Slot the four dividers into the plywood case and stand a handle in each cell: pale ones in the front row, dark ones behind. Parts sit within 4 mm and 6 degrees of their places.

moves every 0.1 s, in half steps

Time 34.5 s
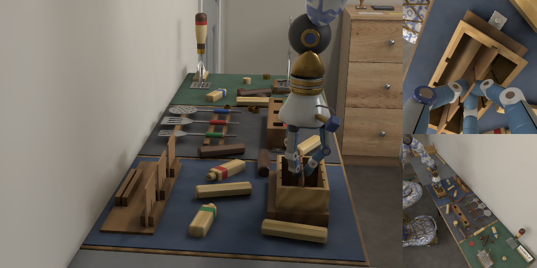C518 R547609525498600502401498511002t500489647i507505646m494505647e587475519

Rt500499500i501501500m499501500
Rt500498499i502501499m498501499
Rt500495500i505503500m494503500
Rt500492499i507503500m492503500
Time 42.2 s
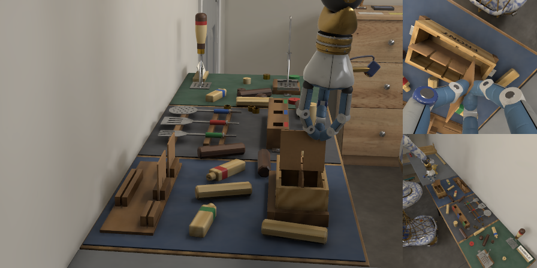C518 R553589519491600504486503401000t500491646i506504646m494504645e611465521

R500516500
R501514502
R500508500
R500504500
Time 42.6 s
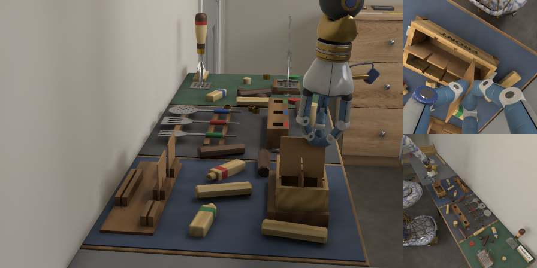C518 R553592519492600504486503401000t500491647i506504645m494504645e608465521

Ri488486489m512485489
hold
hold
R502502499
R502504499500498500500
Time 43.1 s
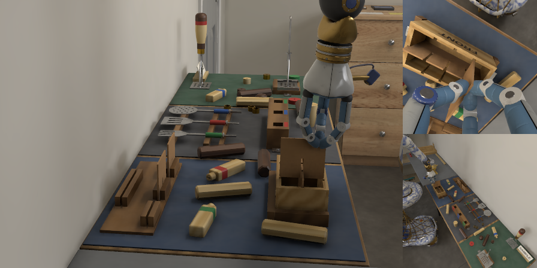C518 R554593519492600504486503401000t500491646i506504646m494504645e608466521

R502510499
R500516500
R500520500i488485489m511484489
R500524500
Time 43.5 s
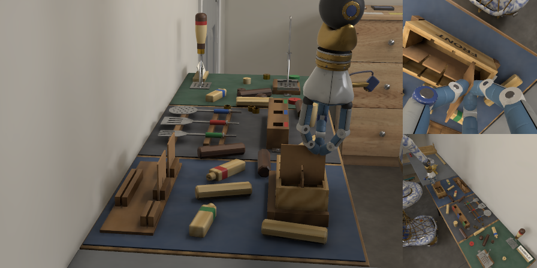C518 R554597519492600504487503401000t500490647i506503646m494504645e605467521

R500528500
R500530500
R500538500
R501544502
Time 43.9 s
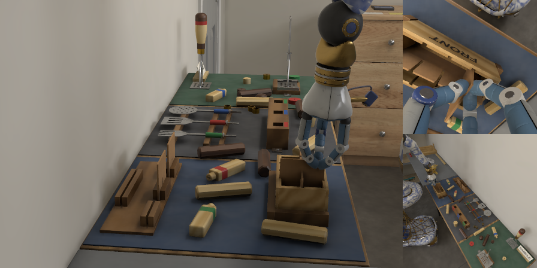C518 R554604519492600504487503401000t500490647i506503645m494503645e598469521

R501536502i489485490m510484490
R502522499t500515492i492489493m508488493
R502510499t500505498i497496498m503496498
Rt500499500i501500500m499500500
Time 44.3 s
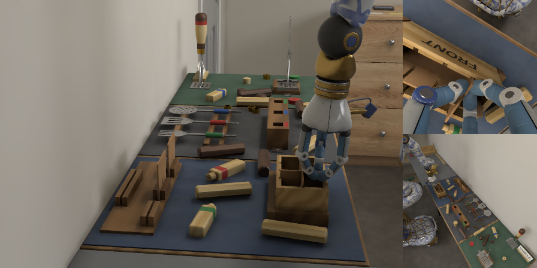C518 R554608519492600504487503401001t500489647i507504646m494504645e593472520

Rt500499500i501500500m499500500
Rt500499499i502501499m498501499
Rt500498499i502501499
Rm498501500
Ri502501500
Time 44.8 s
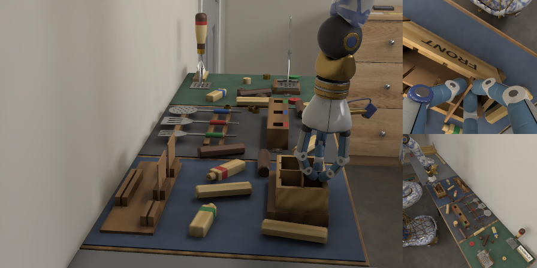C518 R554608519492600504487503401007t500486646i509505645m492505645e593472520

Ri501500500
Ri502501501m499500501
Rm498501501
Ri502501501m498501501
Rm498501501
R500494500500502500500t500497501i504502501m496502501
R498470501500506500500t500495500i505503500m494503500
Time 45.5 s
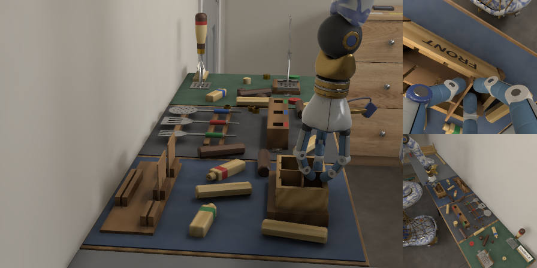C518 R554607519492600504486503401014t500485647i513507647m488507647e593472520

R494448501500512500500
R474450506497524499500i503502500
R451466510496534500500t500499500
R435486513496538500500
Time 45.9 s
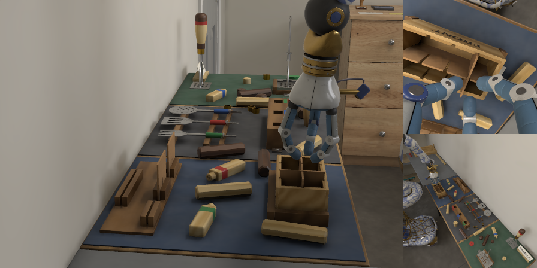C518 R547598520492600504467501406022t500481646i516509646m484509646e599469522

R433496512496540500500
R431500513497540499500
R431500513497538499500
R433498512497538499500
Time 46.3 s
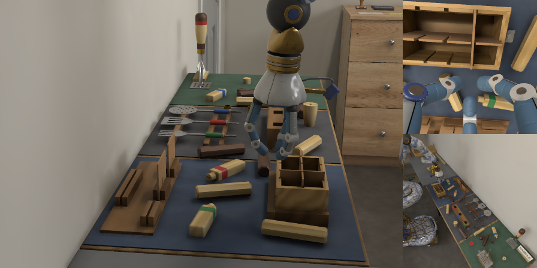C518 R532598523495600503441499419022t500481646i516510646m484510646e590474522

R433498512497540499500
R433500514498540501500
R433500514498538501500
R433500512497538499500
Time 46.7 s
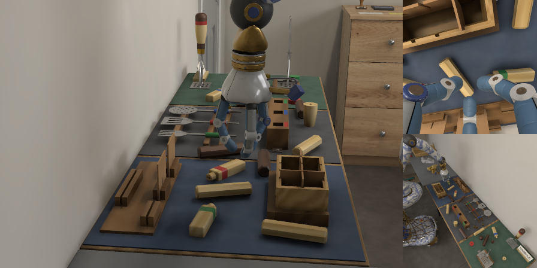C518 R518598526496600503421499439022t500481646i516510646m483510646e581480522

R431500513497540499500
R431500513498540501500
R433498512498540501500
R433498514498538501500
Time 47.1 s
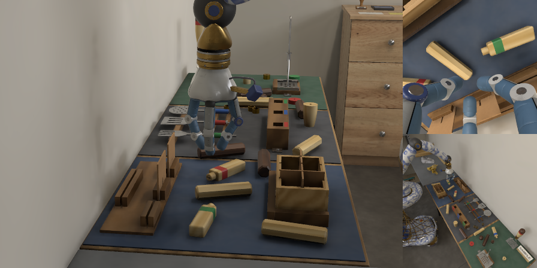C518 R504598528498600502406499465022t500481646i516510646m483510646e572488522

R433500512498538501500
R433500514498538501500
R431500513497540499500
R432500514499540498500
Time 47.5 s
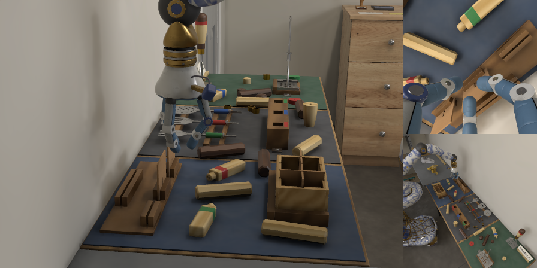C518 R489598531500600500400500493022t500481646i516510646m483510646e564499522

R437504512500536500500
R451512508500528500500
R468522506500518500500
R484518503501508502500
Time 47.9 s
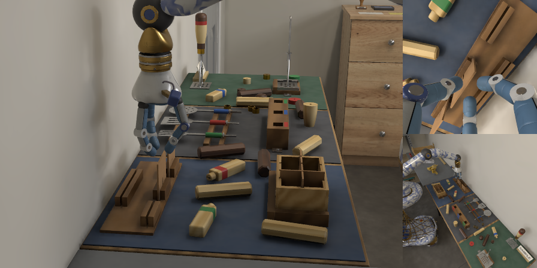C518 R480601533501600500401501512022t500481646i516510646m483510646e556512522

hold
hold
hold
R498514501
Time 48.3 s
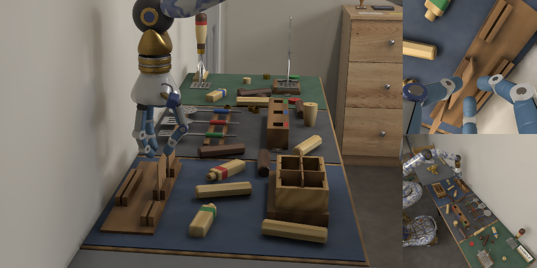C518 R480601533500600501401500512022t500481646i516510646m483510646e556512522

R499530498t500502500i498499500m502499500
R499532498t500505500i496498500m504498500
R501526497
R502516499t500505500i496498500m504498500
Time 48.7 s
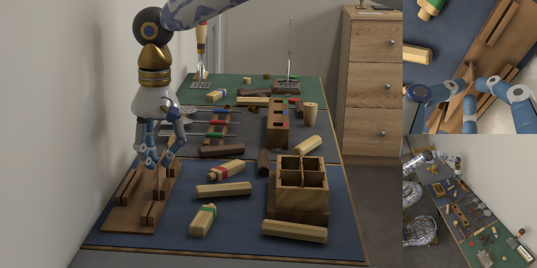C518 R480608532500600501401500512014t500486646i513508646m487508646e555515522

Rt500505500i496497500m504498500
Rt500505500i496497500m504498500
Rt500505500i496497500m504498500
Rt500499500i500499500m504497500
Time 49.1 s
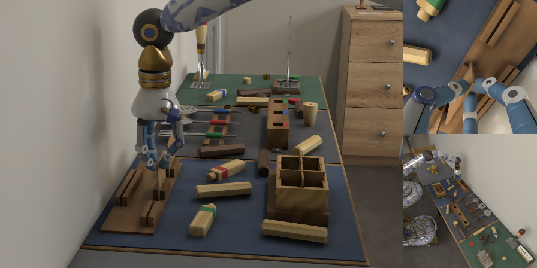C518 R480608532500600501401500512006t500490647i510506647m490506647e555516522

Rt500499500m504497500
R500494500i500500499m505496499
R500466500t500503499i498499499m502498499
R504436500t500510495i490494494m508495494
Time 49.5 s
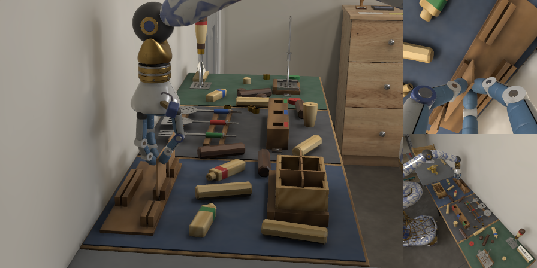C518 R480603532500600501401500512004t500489647i509506646m494505647e555514522

R524438500497488499500t500516491i483490489m515490488
R546456498499476498500t500518489i480488486m519487485e534434493
R558472497500468500500t500517490i482489487
R562482495500464500500i482489487
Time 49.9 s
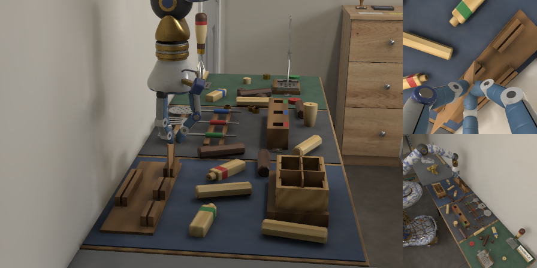C518 R489594532499600500400499493000t500491646i506504645m495504645e562501521

R564488499499462498500
R563488497499462498500m517488487
R563488497499462498500
R563488497500462500500
